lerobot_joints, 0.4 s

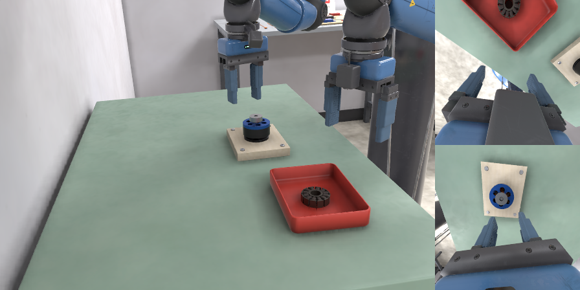R joints -3 -8 121 0 -112 121, 373 -201 105, 1 0 -100, 88 -47 0, 47. L joints -26 1 109 0 -110 12, 402 60 95, 0 -1 -100, -23 -97 1, 94. Torso joints 801. Base. Camera 1083 309 376, -70 -59 -40, -62 78 -6
{"right_j1.pos": -2.7, "right_j2.pos": -8.4, "right_j3.pos": 121.0, "right_j4.pos": 0.2, "right_j5.pos": -112.1, "right_j6.pos": 120.5, "right_grip.pos": 50, "left_j1.pos": -25.8, "left_j2.pos": 1.4, "left_j3.pos": 108.9, "left_j4.pos": 0.3, "left_j5.pos": -110.1, "left_j6.pos": 12.3, "left_grip.pos": 100, "t1.pos": 800.9, "forward.pos": 0.0, "left.pos": 0.0, "turn_left.pos": 0.0}

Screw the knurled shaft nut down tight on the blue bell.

{"right_j1.pos": 15.5, "right_j2.pos": -11.9, "right_j3.pos": 124.3, "right_j4.pos": 0.0, "right_j5.pos": -112.3, "right_j6.pos": 102.3, "right_grip.pos": 100, "left_j1.pos": -25.7, "left_j2.pos": 1.4, "left_j3.pos": 108.8, "left_j4.pos": 0.3, "left_j5.pos": -110.1, "left_j6.pos": 12.3, "left_grip.pos": 100, "t1.pos": 800.9, "forward.pos": 0.0, "left.pos": -0.1, "turn_left.pos": 0.0}
